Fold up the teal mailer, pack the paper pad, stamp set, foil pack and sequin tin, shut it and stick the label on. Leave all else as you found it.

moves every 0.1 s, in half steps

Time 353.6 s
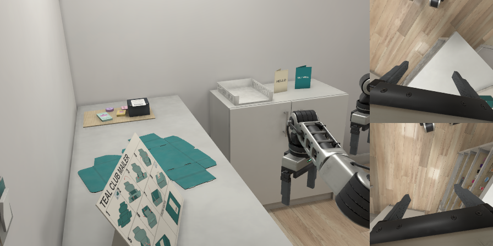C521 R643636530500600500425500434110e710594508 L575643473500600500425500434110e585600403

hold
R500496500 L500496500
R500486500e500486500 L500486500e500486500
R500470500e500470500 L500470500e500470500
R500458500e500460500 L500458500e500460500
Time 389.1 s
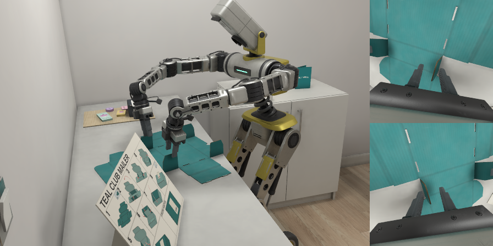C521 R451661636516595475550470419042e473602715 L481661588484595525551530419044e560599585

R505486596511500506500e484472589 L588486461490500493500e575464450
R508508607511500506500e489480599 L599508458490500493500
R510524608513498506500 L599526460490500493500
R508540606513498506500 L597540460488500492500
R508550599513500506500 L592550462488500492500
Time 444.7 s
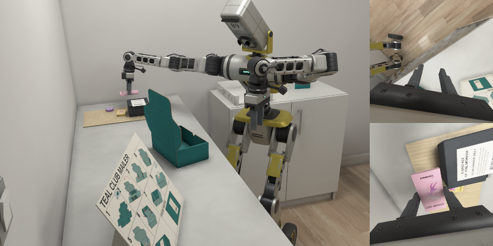C521 R407654782489599494524496403057e482610769 L560625558500600500444500417039e626577587

R539468413500496500500
R548488389500492500500e542532525
R554500376499490499500e533532517
R554504373499490499500e523512513
R554506373499490499500e513496509
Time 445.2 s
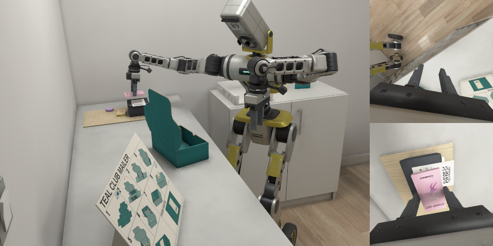C521 R419649753488599494531498405057e492616776 L560625558500600500444500417039e626577587

R557506373499490499500
R556504372499492499500
R554504373499492499500
R554504373499490499500e465498476
R554504373499490499500
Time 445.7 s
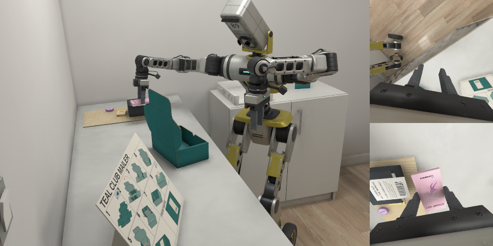C521 R434650720489599494539499408057e489614774 L560625558500600500444500417039e626577587

R556504372499490499500
R556504372500490497500
R556504375500490497500
R556504375499490499500
R560504376499490499500
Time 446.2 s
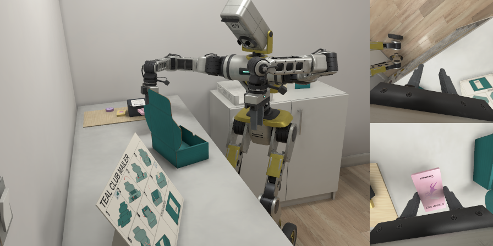C521 R449651686490599493547499412057e473606759 L560625558500600500444500417039e626577587

R564504377499490499500
R567504380
R569504381e455460380
R569504381e465462370
R567502383499500501500e477468365
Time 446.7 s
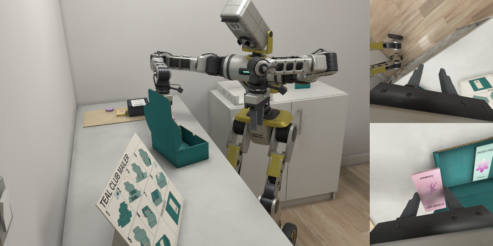C521 R467652653490599493550499414057e459596728 L560625558500600500444500417039e626577587

R564518393e489480376
R556540404
R537576433
R514610470
R501608496
